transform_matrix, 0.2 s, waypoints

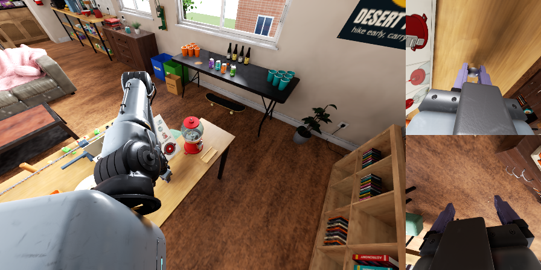R 601 -233 128, 0 0 -100, 0 -100 0, 94. L 12 450 39, 0 0 -100, 77 -64 0, 27. Base. Head 80 50. Camera 173 76 868, 11 63 -77, 98 -18 0
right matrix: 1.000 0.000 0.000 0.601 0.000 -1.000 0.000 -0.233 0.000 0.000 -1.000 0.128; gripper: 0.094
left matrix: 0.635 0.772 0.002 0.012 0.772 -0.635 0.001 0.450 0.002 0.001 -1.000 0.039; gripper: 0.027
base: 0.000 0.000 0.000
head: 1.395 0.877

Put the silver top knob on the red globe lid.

right matrix: 1.000 0.000 0.000 0.602 0.000 -1.000 0.000 -0.233 0.000 0.000 -1.000 0.128
left matrix: 0.611 0.791 0.002 0.027 0.791 -0.611 0.002 0.468 0.003 0.001 -1.000 0.077; gripper: 0.019
